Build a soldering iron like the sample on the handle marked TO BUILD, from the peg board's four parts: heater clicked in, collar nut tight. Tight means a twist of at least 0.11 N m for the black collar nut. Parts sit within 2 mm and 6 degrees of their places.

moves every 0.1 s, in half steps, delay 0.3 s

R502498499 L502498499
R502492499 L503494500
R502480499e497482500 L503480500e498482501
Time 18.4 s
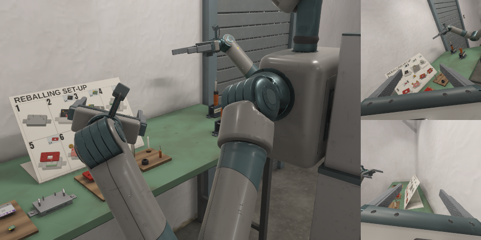C519 R501543610414507449450514586128e612596611 L458556439486507599595531511128e511621352

R503462500e499464498 L503462500e500464500
R504444499e498446501 L503442497e497444500
R504432499e497436503 L503432497e493434495
R503432497e497438503 L503432497e492436496
R502436499e497440503 L503438500e496440498
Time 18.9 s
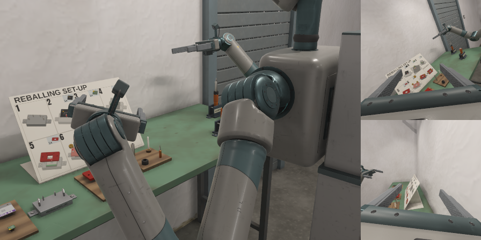C519 R501540610414507449450514586128e612592611 L458553439486507599595531511128e511617352

R502442499e497444500 L503442500e498444501
R503446500e499446498 L503446500e503446503
R503458500e502456496 L502458499e507456505
hold
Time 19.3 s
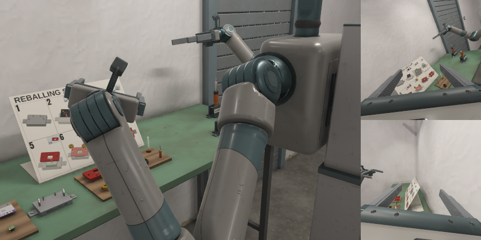C519 R501530609414507449450514586128e612582612 L458543439486507599595531511128e510607351

hold
hold
L503496500
hold
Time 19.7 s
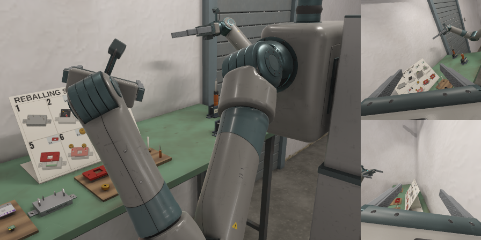C519 R501524610414507449450513586128e612576611 L458537439486507599595531511128e512602352

hold
hold
B497503501
B491509504
B483517509
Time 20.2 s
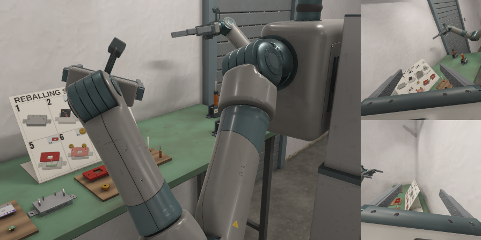C519 R501523610414507449450514586128e612576611 L458536439486507599595531511128e511601352

B474525513
B466533517
B460539519
R501496494 B456543522
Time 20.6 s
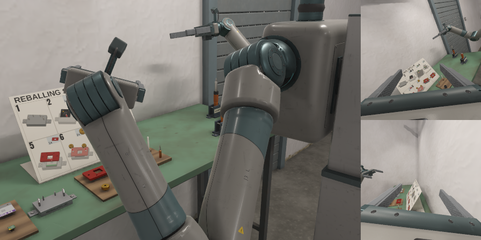C519 R498524600415507447448514584128e609576603 L459536428484507598594531513128e514602341

B452546524
B450547525
B450547524
B452546524
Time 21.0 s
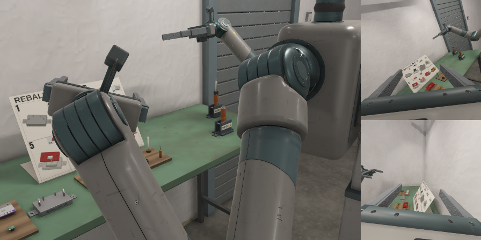C519 R491523567419507442443514581128e602576579 L463536394478507597593531519128e523601311

B454544523
B459540521
B465535518
B472528514
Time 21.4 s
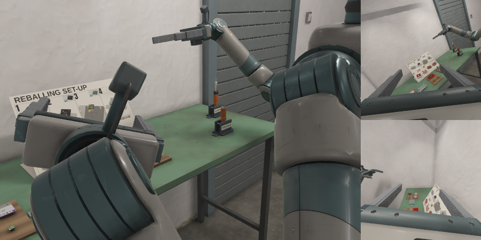C519 R485523532423507437438514577128e595576551 L470536356471507596592531525128e535601279

B479520510
B488512506
hold
hold
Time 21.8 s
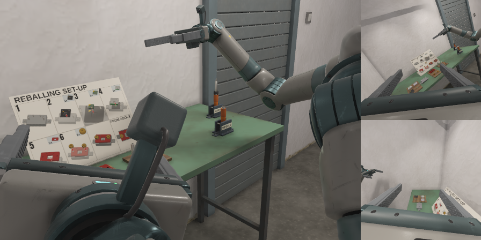C519 R483523509426507434435513575128e592576533 L475536333467507594591530529128e544601259

hold
hold
hold
hold
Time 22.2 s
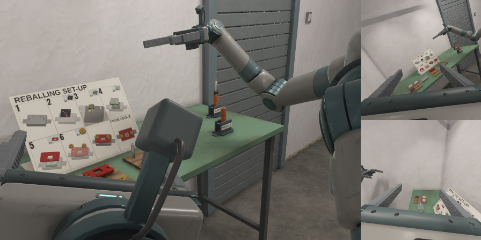C519 R483524509426507433434514574128e592576532 L475536333467507594591531529128e544601257

hold
hold
hold
hold
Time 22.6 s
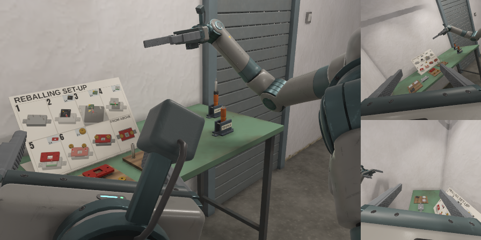C519 R483523508426507433434514574128e592576532 L475536332467507594590531530128e545601257

hold
R501530504505506493460
R499564508510514487460
R497600515514522479460
R497618518515526475460
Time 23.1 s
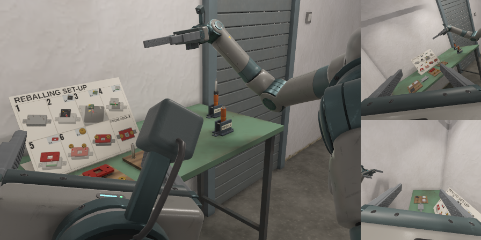C519 R483524508426508433435514575120e592576532 L475536332467507594590531530128e545601257

R497628518518528472460
R498634520520530471486
R498634520520530471500e548518502
R499634521518530472500
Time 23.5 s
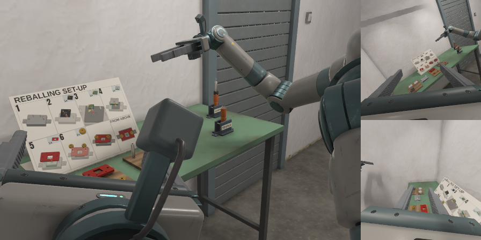C519 R482541510420523445447515583040e601579533 L475536332467507594591531530128e545601257

R499634521518530472500
R499634521520530471500
R501632523520530471500
R502632522520530471500
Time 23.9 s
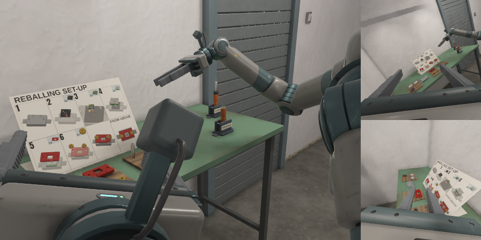C519 R481563514417541462464513592036e608582533 L475536332467507594590531530128e544601257

R502628522518530472500
R502622519517528473500
R504604517517524476500
R504584515513520481500
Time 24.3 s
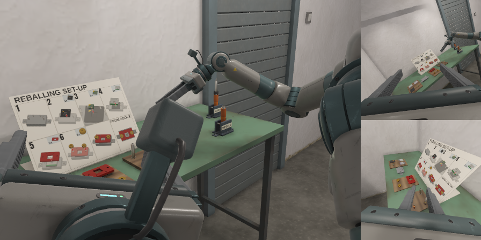C519 R481585517420557481481507598036e611584532 L475536332467507594590531530128e544601257

R503554510510514487500
R502532506
R501514502502504496500
hold
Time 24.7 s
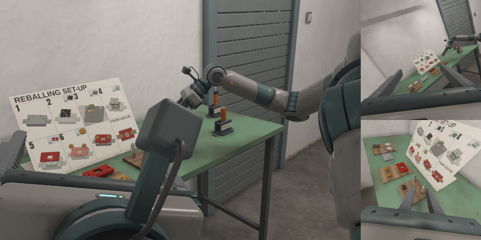C519 R481600520426567495494501600036e609588530 L475536332467507594591531530128e544601257

hold
R503498500
hold
hold
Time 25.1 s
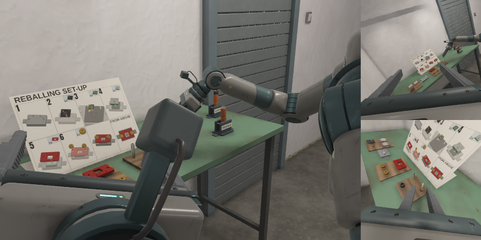C519 R481602520427568496495500600036e609588530 L475536332467507594590531530128e544601257

hold
hold
R503496500
hold
R504496499
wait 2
R503498500
hold
R491512502
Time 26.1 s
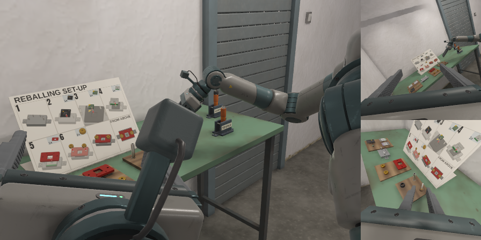C519 R481602520427568496495500600036e609588530 L475536332467507594590531530128e544601257

R470534504
R451558506
R438570509
R438568507
R448558503
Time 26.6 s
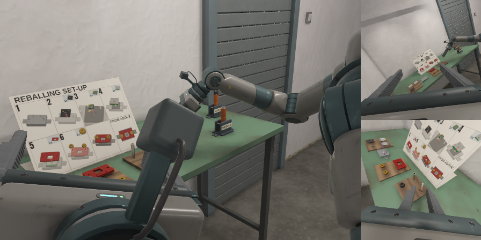C519 R479605520427568496495500600036e606590528 L475536332467507594590531530128e544601257

R463540502
R479524499
hold
hold
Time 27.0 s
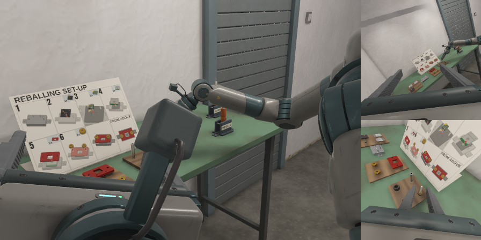C519 R469615521427568496495500600036e599593524 L475536332467507594591531530128e544601257

hold
hold
R501498502500500500464
hold
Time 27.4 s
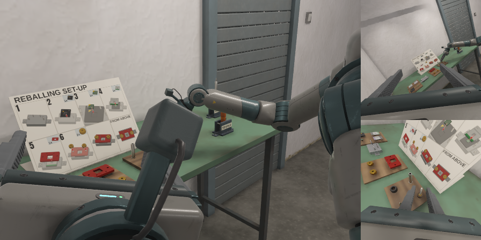C519 R467618521427568496495500600036e598594523 L475536332467507594591531530128e544601257

hold
hold
hold
hold
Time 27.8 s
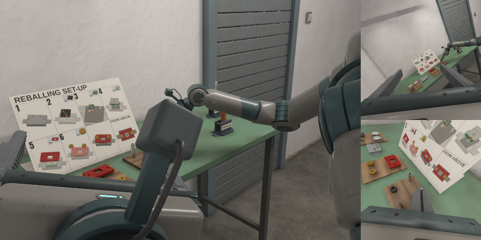C519 R467618521427568496495500600000e598594523 L475536332467507594591531530128e544601257

hold
hold
R503480500
R503458500
R504432502500506500500
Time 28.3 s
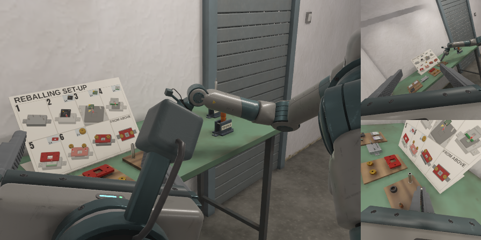C519 R467618521427568496495500600005e598594523 L475536332467507594590531530128e544601257

R511416507500512500500
R531404519500520500500
R555398533500524500500
R585414550500528500500
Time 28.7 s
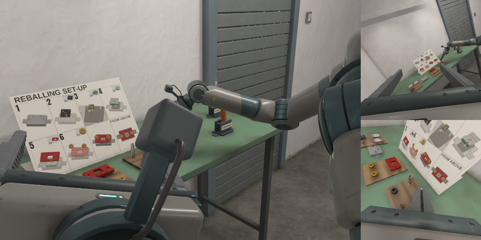C519 R467611522427568497497500600005e597591525 L475536332467507594591531530128e544601257

R606436560500528500500
R620460567500526500500
R627472570500526500500
R629476573500524500500
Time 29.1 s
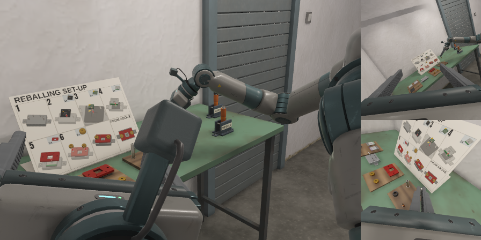C519 R476597527427568507510500599005e604586530 L475536332467507594591531530128e544601257

R631478571500524500500
R629478570500524500500
R629478570500526500500
R629478570502526499500
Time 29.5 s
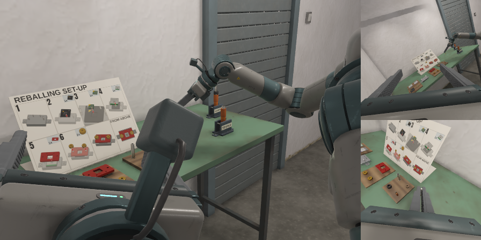C519 R496592538429568518524500597005e622582534 L475536332467507594591531530128e544601257

R629478570500526497500
R624480566500524497500
R615480561499522498500e613434496
R594484552500518500500
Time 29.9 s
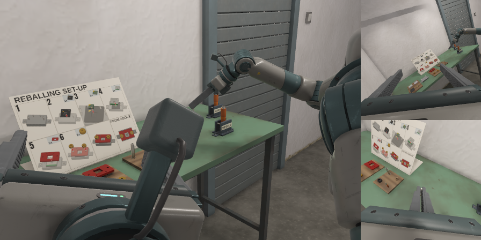C519 R516589550432568528538500593005e643575536 L475536332467507594591531530128e544601257

R573486539500514500500
R546492524
hold
hold
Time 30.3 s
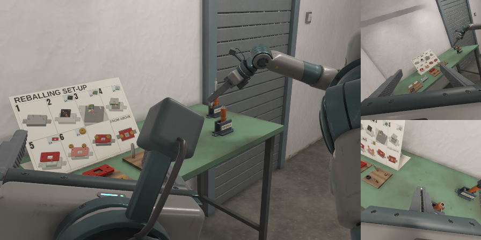C519 R534586559436568535548500588005e659564535 L476536332467507594590531530128e544601257

hold
hold
hold
hold
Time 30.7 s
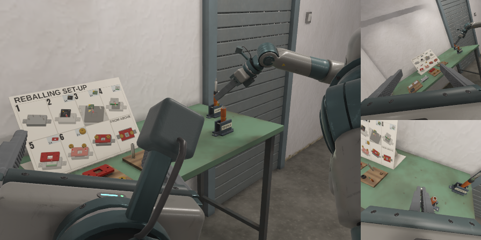C519 R538585562437568537550500586005e662562535 L475536332467507594590531530128e544601257

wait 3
R514498520
R524500542
R535502562
R536502566
R533506559
R525508547
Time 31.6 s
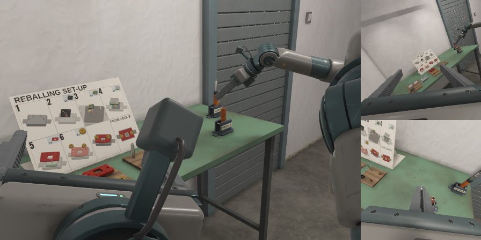C519 R540586565437568537550500586005e665558535 L475536332467507594591531530128e544601257

R517510530
R509512514
R504512505
R502512499
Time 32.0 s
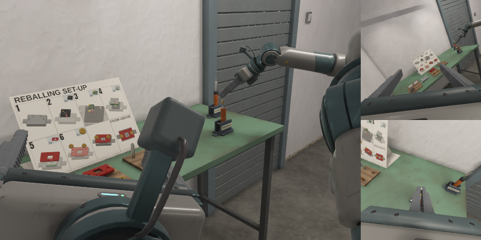C519 R544587575437568537550500587005e670553534 L475536332467507594590531530128e544601257

R502514499
R502514499
R502510499
hold
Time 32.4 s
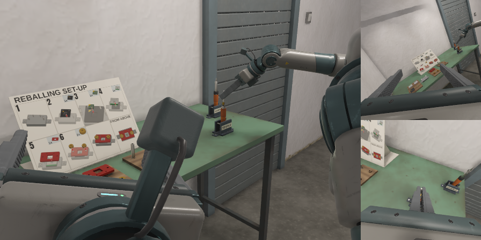C519 R545589576437568537550500586005e670554534 L475536332467507594590531530128e544601257

hold
hold
R502500499
R503492500
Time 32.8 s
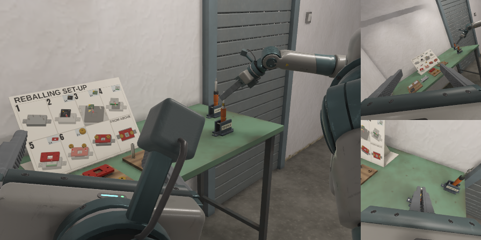C519 R545590576436567537550500586005e670555533 L475536332467507594590531530128e544601257

R503490497
hold
R503494495
R502502496
R502510499
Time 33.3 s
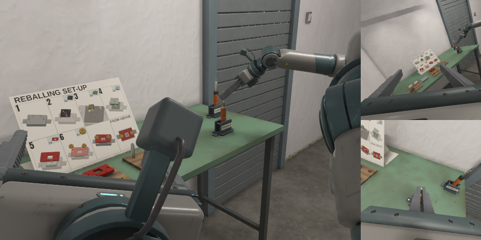C519 R545589576437568537550500586005e670554534 L475536332467507594590531530128e544601257

R502514499
hold
hold
hold
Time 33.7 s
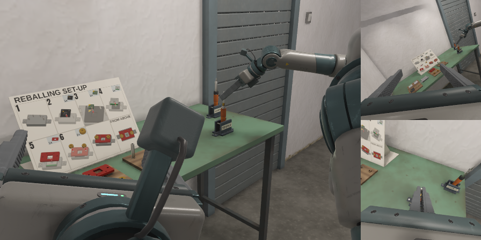C519 R545590576437568537550500586005e670554533 L475536332467507594590531530128e544601257

R502498499
hold
hold
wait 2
R500498497
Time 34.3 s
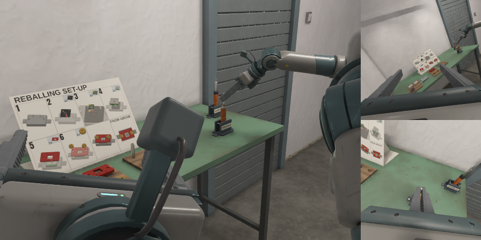C519 R545591576437568537550500586005e670555533 L475536332467507594590531530128e544601257

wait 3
R502504499
R502510499
R502516499e502502499
R500516497
R500516497
R502522499
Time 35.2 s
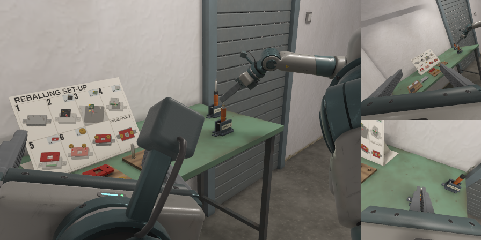C519 R545592576437568537550500586005e670556533 L475536332467507594590531530128e544601257

hold
hold
R500512500
R500502497
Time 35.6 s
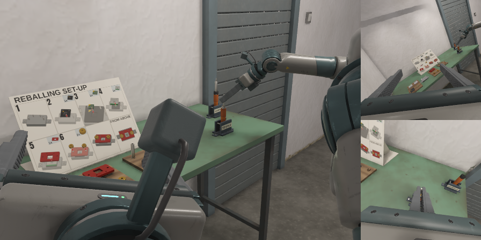C519 R545593575436567538550499586005e671555533 L476536332467507594590531530128e544601257

R499496498
R500490497
hold
R500488497
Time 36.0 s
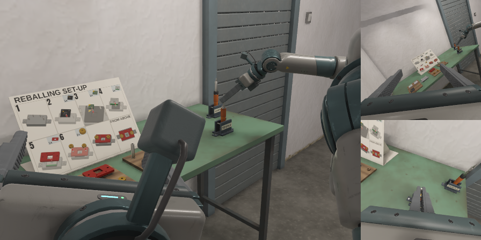C519 R545593576437568537550499586005e670555533 L475536332467507594590531530128e544601257

hold
hold
R502496496500500500500
hold
hold
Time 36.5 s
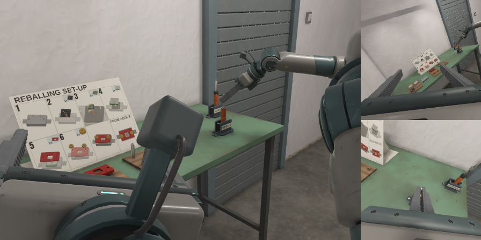C519 R545593576437569537550500586005e670555533 L475536332467507594590531530128e544601257

hold
R502496496500500500531
hold
R503500497500500500500
hold
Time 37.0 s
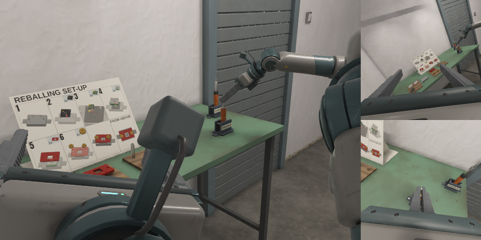C519 R545593576438569537550500586007e670555533 L475536332467507594590531530128e544601257

hold
hold
hold
R502464499501500502500
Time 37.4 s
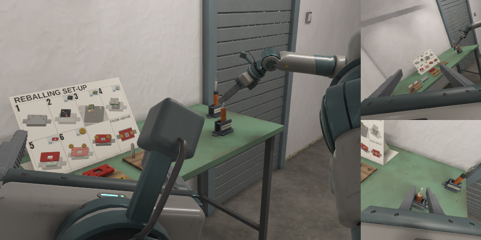C519 R545592575438569537550500586036e670555533 L475536332467507594590531530128e544601257

R499432498501500502503
R494402492
R486402480500496500500
R466436453500488500500
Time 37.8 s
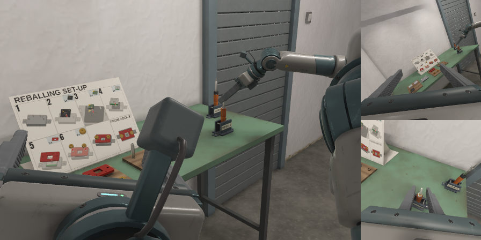C519 R545589576437568537550500586039e670553534 L475536332467507594590531530128e544601257

R445482426500480500500
R427520405500474500500
R418542397500472500500
R417550392500472500500
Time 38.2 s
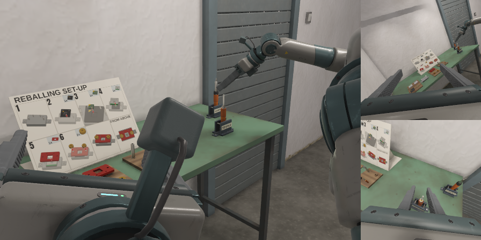C519 R541577570436569534546500589039e665553536 L475536332467507594590531530128e544601257

R419554391500472500500
R419554391500472500500
R419554391500472500500
R419554391500472500500
